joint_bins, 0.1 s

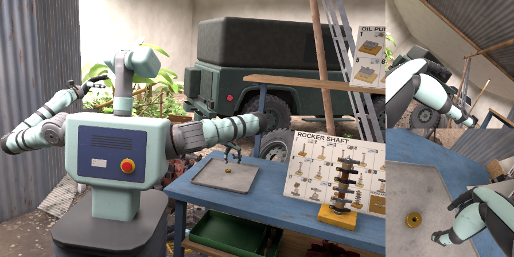R joints 83 72 -85 99 -155 112 -94, 527 -383 75, -1 0 -100, 27 -96 0, 32, tips 13 8 105, 13 70 105, 5 36 62. L joints 24 65 12 120 108 -19 63, 483 254 429, 22 -96 15, -89 -26 -37, 81, tips 13 10 103, 18 -89 104, 3 -89 105. Torso joints 240. Base. Camera -983 -385 633, 96 13 -26, 15 -99 5

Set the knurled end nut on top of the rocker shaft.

133 121 121 121 133 124 133 101 128 128 128 128 128 128 128 128 128 128 128 128 128 128 128 128 255 128 128 128 128 128 128 128 128 128 128 128 128 128
